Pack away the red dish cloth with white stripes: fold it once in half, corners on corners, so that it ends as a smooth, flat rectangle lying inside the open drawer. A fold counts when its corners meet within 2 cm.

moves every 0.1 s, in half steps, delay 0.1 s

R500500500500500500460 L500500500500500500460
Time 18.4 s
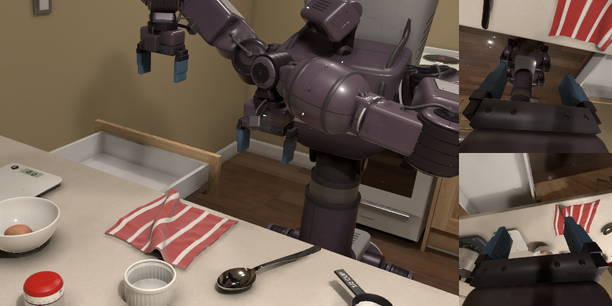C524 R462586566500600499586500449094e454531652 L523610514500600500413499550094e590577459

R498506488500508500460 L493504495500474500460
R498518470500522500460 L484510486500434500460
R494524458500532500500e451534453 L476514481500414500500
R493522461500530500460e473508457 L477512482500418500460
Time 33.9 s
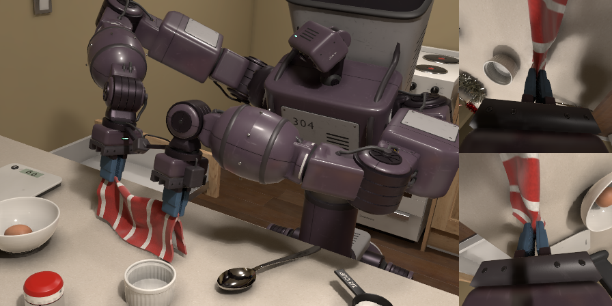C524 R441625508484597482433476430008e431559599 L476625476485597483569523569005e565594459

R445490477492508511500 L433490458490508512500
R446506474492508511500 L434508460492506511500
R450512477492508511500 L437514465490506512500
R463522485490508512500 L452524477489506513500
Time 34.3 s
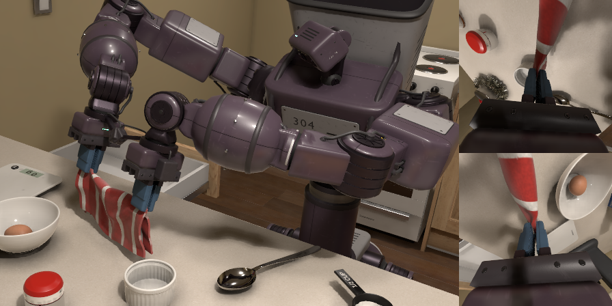C524 R430621503475594477430466437008e432558598 L463621468476594477570533563005e558591464

R480532497490506512500 L470534491489506513500
R507540514492502511500e493514513 L502544508490506512500
R531542529493500508500e491514522 L529544526494504510500
R548542541494500505500e493510526 L548542541495502507500
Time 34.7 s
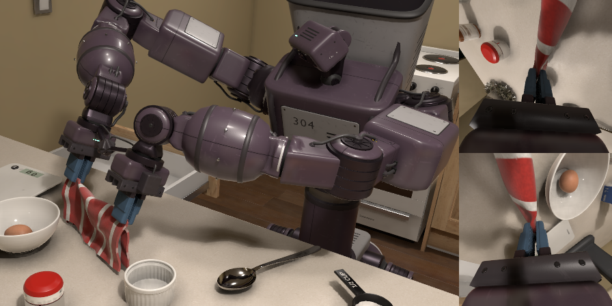C524 R426626502467590473431457442008e431560598 L457626466468590472570543558005e557594465

R556538543496500505500e494510523 L553540547497502504500
R561536547 L559540548498502501500
R563534553 L563536553499502498500
R566534554 L564534555499504498500
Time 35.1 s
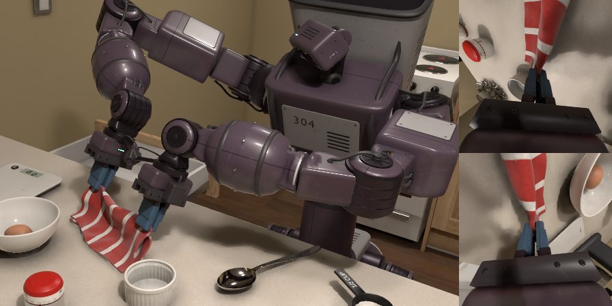C524 R436634511464588470432453444008e430562603 L467634474464588470569547555005e565599460

R564534555 L563534553
R562534551 L562534554499504498500e527514486
R559530548 L560532550e523512488
R554526544 L553526547
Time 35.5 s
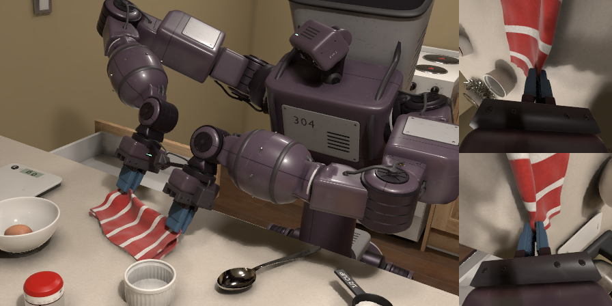C524 R449641522464588470432453444008e429563606 L480641485464588470570547554005e572603456

R547520539 L547522539e515528494
R530510523 L528510524e509524500
Le503514501
R500500500
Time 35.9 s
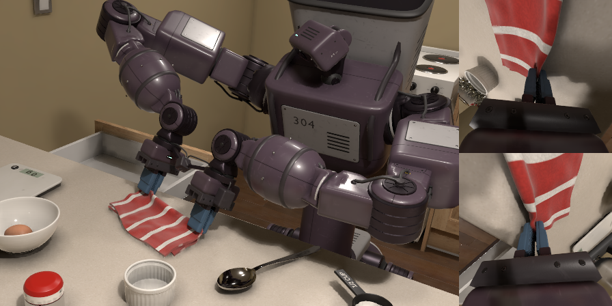C524 R459645530464588470432453443008e429564605 L490645493464588470571547553005e575608455

hold
L499502498
L500502500498502501500
R500500500500500500540 L500500500500502500540
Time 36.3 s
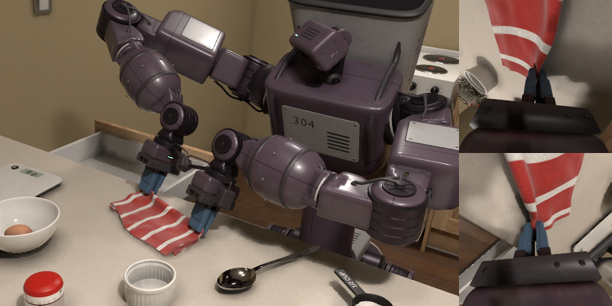C524 R459645530464588470432453443008e429564605 L489645493464589470571546553005e575608455

R500500500500500500540 L500500500500500500540
R500500500500500500540 L499500498500500500540
R500500500500500500535 L500502500500500500540
L500500500500500500529
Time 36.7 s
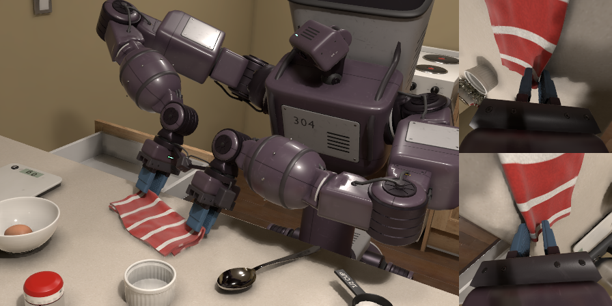C524 R459645530464588470432453443031e429564605 L489645493464588470571547553023e575608455

hold
hold
hold
hold
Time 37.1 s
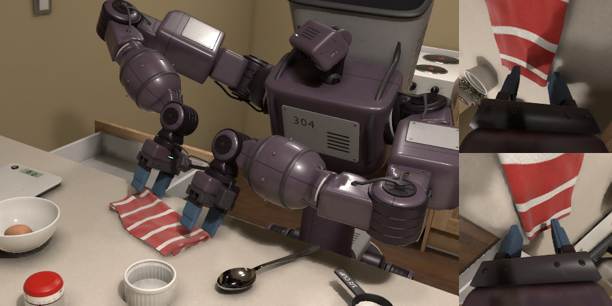C524 R459645530464588470432453443052e429563605 L489645493464588470571547553052e575608455

R502488508 L509488500
R503474514499502498500 L520470499
R497458511498520492500 L536444491
R489454501500544482500 L546428481
R484466490499566471500 L547436473506504490500
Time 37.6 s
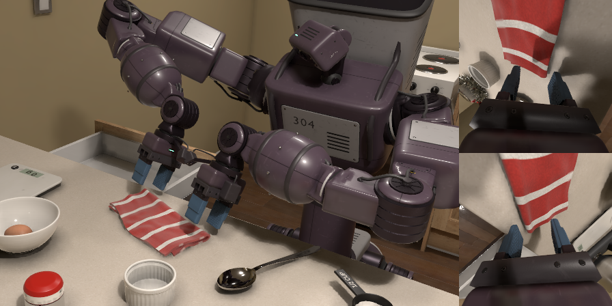C524 R459640532464589471429454447052e429563610 L493639493464588470571547553052e578605453

R484484486496578466500 L548454475512510480500
R484500486497588463500e499504485 L552462478518514473500e544466484
R486504482498592461500 L560460473519514472500
R488506481497596459500 L566456470520514469500
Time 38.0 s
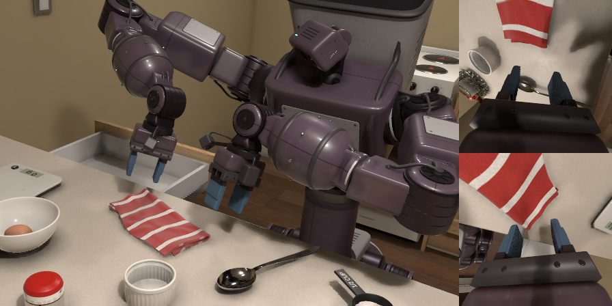C524 R456636530475596486404473493052e430562609 L503628488473594478579535551052e587598449

R487506480496596462500 L568456471520516469500
R486506478496596462500 L568456471520516469500e546466490
R488506477496590462500 L566458470521514471500e547450491
R492502484498560474500 L544470480514508479500e532456497
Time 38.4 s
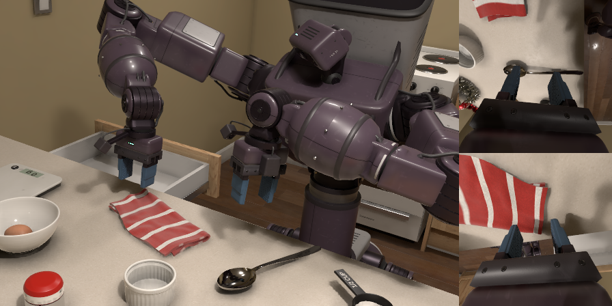C524 R454637526494600494413498550052e429563607 L516620483489599492588514546052e597592447

R495500494499526489500 Le513478500
R500500500 L503500501501502497500
L500502500
hold
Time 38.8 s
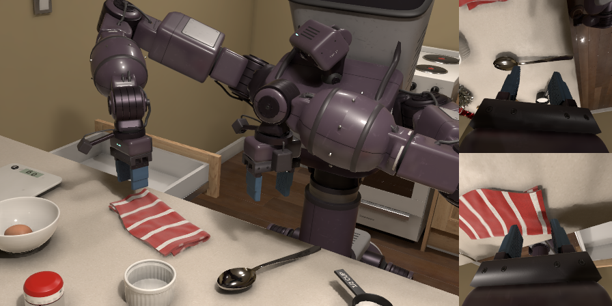C524 R452637523507599492437511577052e429563607 L523615480500600500591500542052e601586446

hold
hold
hold
R501502502
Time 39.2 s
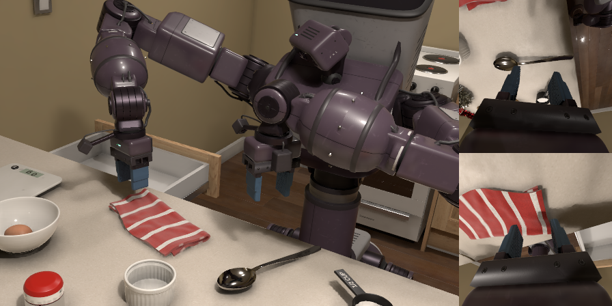C524 R452637523507599492437510577052e429563607 L523615480500600500591500541052e601586446

hold
hold
hold
R498524496
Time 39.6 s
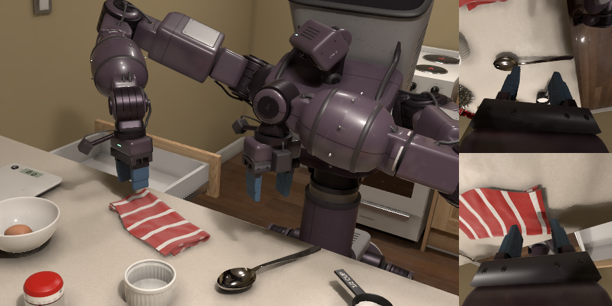C524 R452637524507599492437510577052e429563607 L523616480500600500591500541052e601586446

R496548493
R496556493
R496546493
R499534498
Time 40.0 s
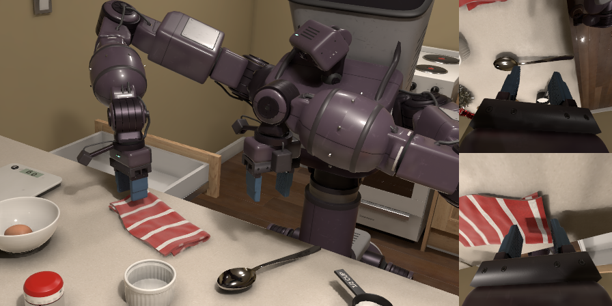C524 R452644523507599492437510577052e429564604 L523616480500600500591500541052e601586446

R499524498
R500514500500498500500
hold
hold
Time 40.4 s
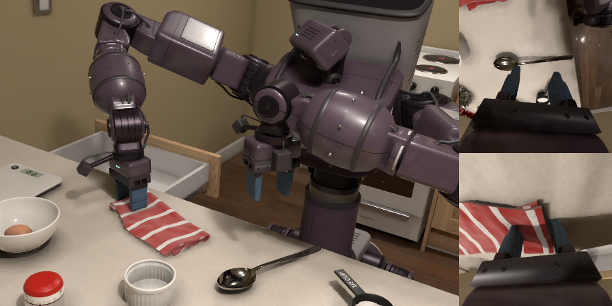C524 R452650522507599492436510576052e429565601 L523615480500600500591500541052e601586446

hold
R500506500500500500490
R500504500500500500490
R500504500500500500490
hold
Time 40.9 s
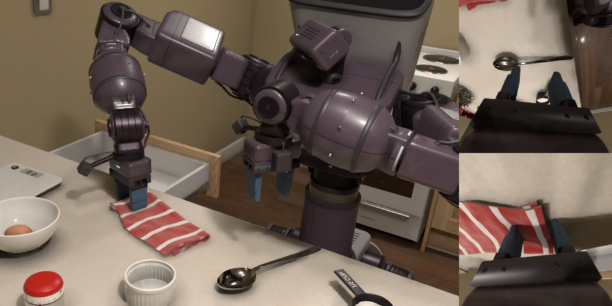C524 R452650522506599492436510576052e429565601 L523616480500600500591500541052e601586446

R500504500502500499490
R499504503502500499490
R498504501500500500490
R499504503501500502490
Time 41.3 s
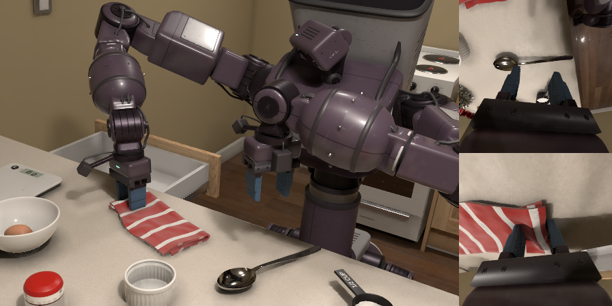C524 R452650522507599492436511576041e429565601 L523616480500600500591500541052e601586446

R499504503503500501490
R498506501502500499490
R498506501500500500490
R499506503501500502490
